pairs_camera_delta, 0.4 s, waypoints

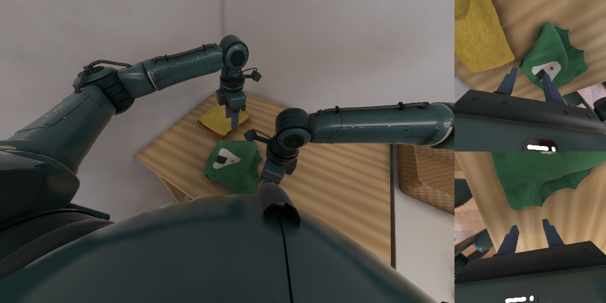R 123 79 460, -1 59 81, 42 -73 54, 50. L 15 -111 532, 0 61 79, 30 75 -58, 51. Base. Head 14 53. Camera 1274, 0 -61 -79

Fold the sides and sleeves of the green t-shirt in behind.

R: position x=-46 y=+35 z=+36 rotation rx=-1.2 ry=-3.0 rz=-4.9 | L: position x=+0 y=+0 z=+0 | base forward=+0 left=+0 turn_left=+0.0
